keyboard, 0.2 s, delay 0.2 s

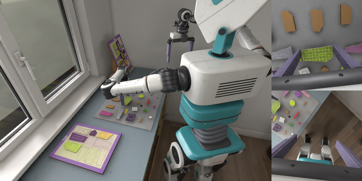R 259 439 935, 0 100 0, 98 0 20, 128. L -112 785 965, 0 100 0, 29 0 96, 102. Base. Camera 1590, -2 59 81, 100 4 0

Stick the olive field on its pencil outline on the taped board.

L> a10 r11 s29 e11 x4
